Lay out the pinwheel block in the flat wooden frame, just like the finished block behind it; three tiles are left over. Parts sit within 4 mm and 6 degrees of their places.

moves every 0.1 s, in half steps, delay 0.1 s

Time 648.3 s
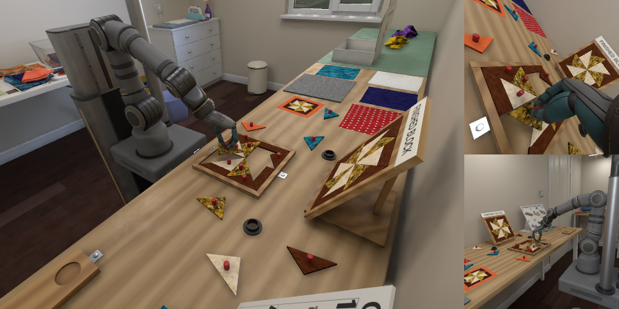C537 R492600398500600500598500479006t514530605i517549605m503548605e408530448

R500528502483502493500
R499528504485500495500
R499520504488500498500t499504498
R499512504
R499504504500500500500
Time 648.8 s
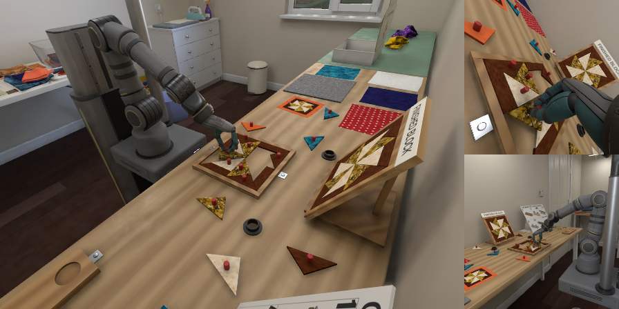C537 R492605398504599490597494479006t514530604i517549605m503548605e406530449

R502502502504500501500
R502504500510500502500
R503506496514500503500
R501510494518500503500
R501510494516500501500
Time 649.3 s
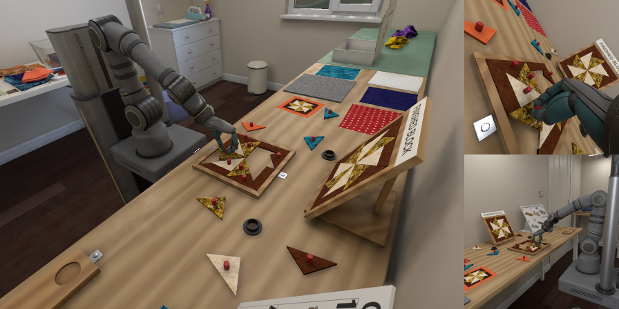C537 R492606399503600494598496478006t513530604i517549605m503548605e407530448

hold
hold
R500500498502500500500
hold
hold
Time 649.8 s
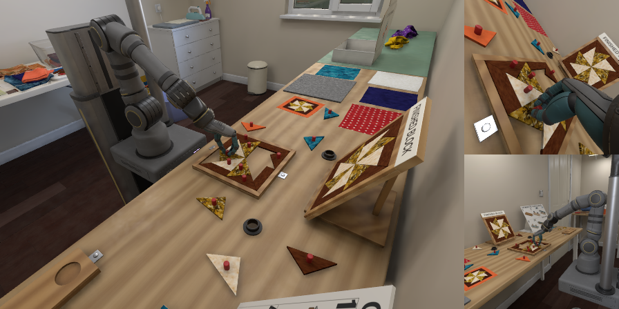C537 R492607399503600501598498478006t513530604i517548605m503548605e409529446

hold
Rt499502500i500499500m500499500
Rt501500500i500499500m500499500
R500498498t500499500i500501500m500501500
R500494498t500498500i500502500m500502500
R500484498t500498500i500503500m500503500
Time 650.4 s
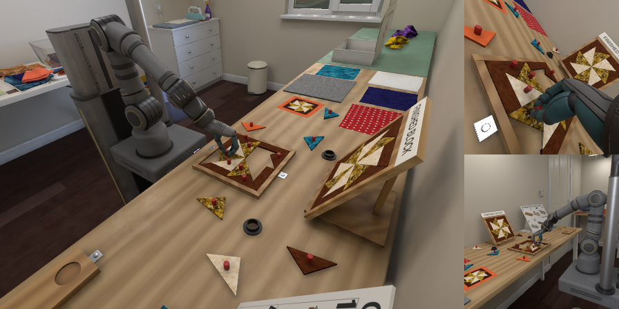C537 R492607399502600501598498478008t514529604i517549605m503549605e409529446

R499470496t500497500i500504500m500503500
R496460475500508500500t500494500i500507500m500507500
R491456450500518502500
R487464416500530502500t499495500
R483478393500538502500
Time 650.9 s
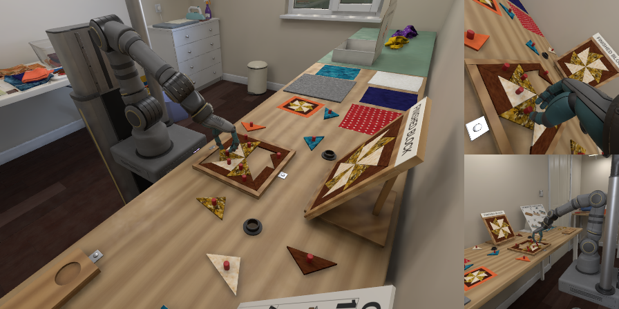C537 R492601395502600501597498474019t513524604i517556605m503555605e409530447

R480490378500542502500m500501500
R479496372500546502500
R477502372500546502500
R476508374500546502500
R480516385500540502500
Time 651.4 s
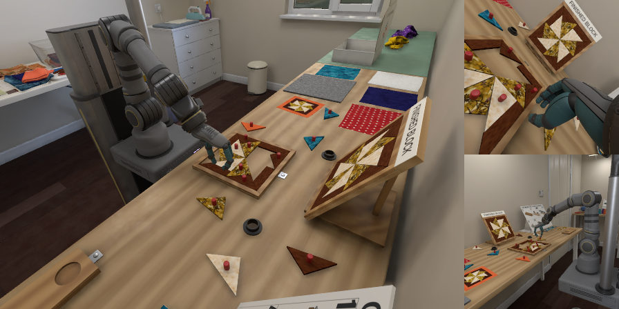C537 R487599368501600501583500444024t513521604i517557605m503558605e420529440

R483522401498534502500
R487528426498526502500
R492528454498516500500
R496520475
R498510489498504500500
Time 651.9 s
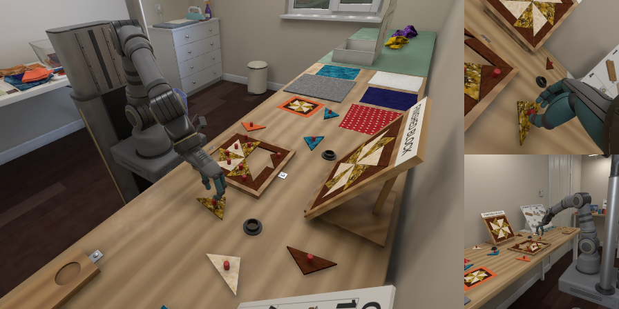C537 R484603352500600501570501428024t513521604i517557605m503558605e428531433

hold
R500500500
R500500500500500500500
hold
R500506500t500505500i500495500m500495500
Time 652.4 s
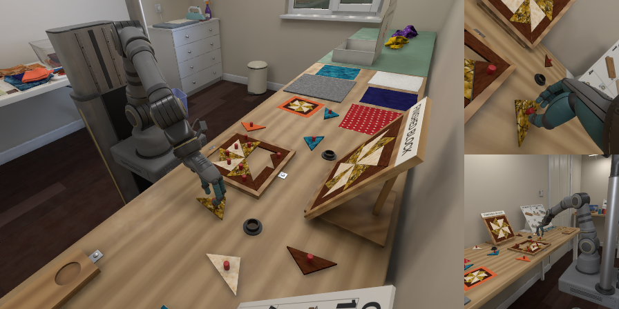C537 R484604351500600500569500427024t513521604i517557605m503558605e428531432

R500518500
R500526500t500505500i500494500
R500528500t500504500i500494500m500495500
R500520498t500504500i500494500m500495500
Rt500504500m500495500
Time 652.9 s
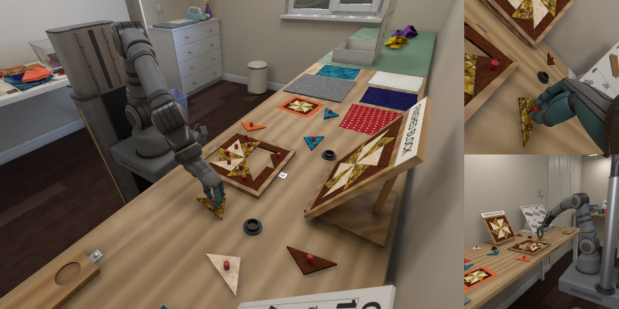C537 R484608351500600500569500427011t513527604i517550606m503551605e429532431

Rt500502500i500498500
R500502500t500503499i500497499m500500499
hold
Rt500505499i500495499m500499500
hold
Rt501504499i500496499
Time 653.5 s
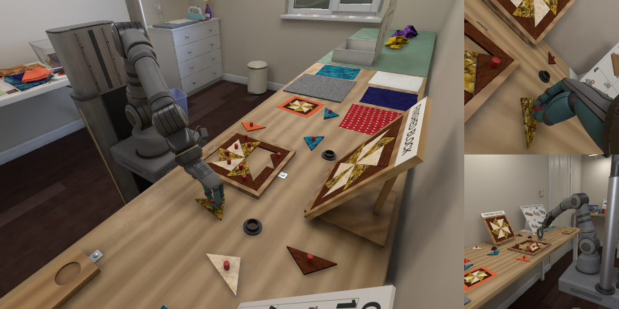C537 R484609351500600500569500427006t512529604i518547606m503548605e430532431

R500492498
R500478498
R509462508
R524448525500498500500
R546444549500494500500
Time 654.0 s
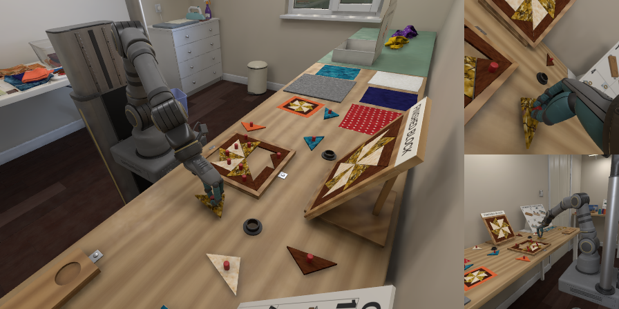C537 R485606351500600500569500427006t513529604i518546606m503548605e429532432

R566454573500490500500
R581468592502488500500
R589484602502488500500
R593494604500488500500
R595498605500488500500m500498499
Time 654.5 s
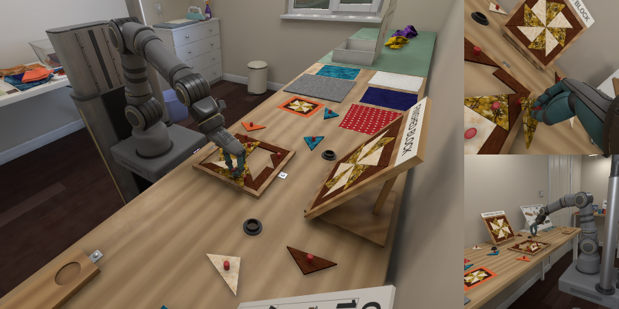C537 R502598370500600500574500433006t513529604i518546606m503548605e426530438

R590500600500488498500
R581502590502488498500
R564508573
R546514551500494500500
R527514529500496500500
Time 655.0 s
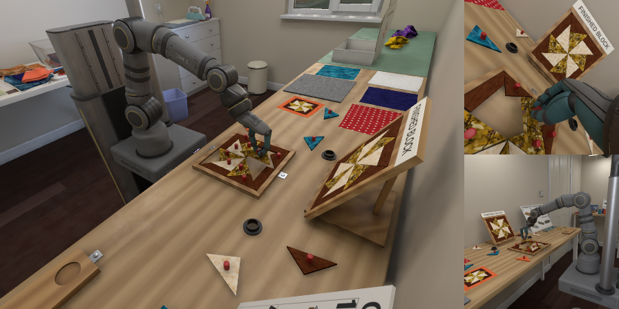C537 R517599388500600500579500438005t513529604i518546606m503548605e429531440

R514508515
hold
R500500500
hold
hold
R498510502504498499500
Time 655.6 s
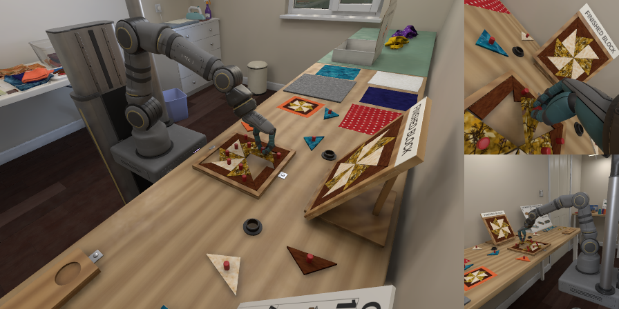C537 R519600390500600500580500439005t513529604i518546606m503548605e430531440

R495522503511494498500
R495530503514496499500
R498530500516498501500
R503520496
R505512493506502501500
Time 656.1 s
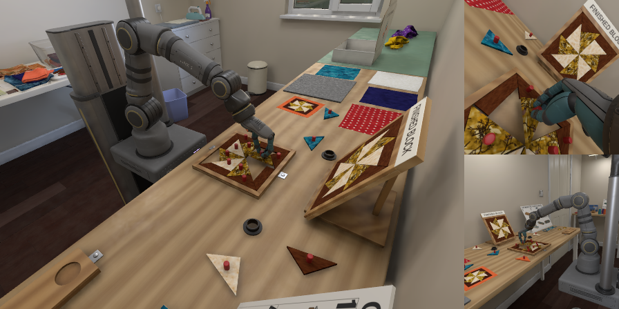C537 R518605391500600508581505441005t513529604i518546606m503548605e432531438

R505504493500502500500
R505502493496502499500
R503504496490502498500
R502506500486500497500
R499510504484500497500
